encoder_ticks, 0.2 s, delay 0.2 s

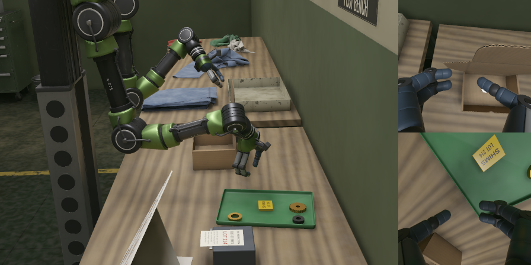R joints 9 5 102 40 -84 121, 537 -214 89, 5 8 -100, -60 -79 -10, 46, tips 0 -32 129, 12 31 131, -12 31 131. L joints 22 -7 141 52 -109 84, 457 250 265, 58 1 -81, -1 -100 -2, 40, tips 0 29 129, 12 -28 130, -12 -28 131. Torso joints 651. Base. Camera 423 -1780 819, -3 94 -35, 100 2 -5
2156,2100,3211,2499,1096,3430,46,0,-32,129,12,31,131,-12,31,131,2293,1972,3653,2644,810,3000,40,0,29,129,12,-28,130,-12,-28,131,651,0,0,2048

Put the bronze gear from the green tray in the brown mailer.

2219,2306,2910,2458,1178,3414,46,0,-32,129,12,31,131,-12,32,131,2293,1971,3654,2644,810,3000,41,0,30,130,12,-29,130,-12,-28,131,651,0,0,2048
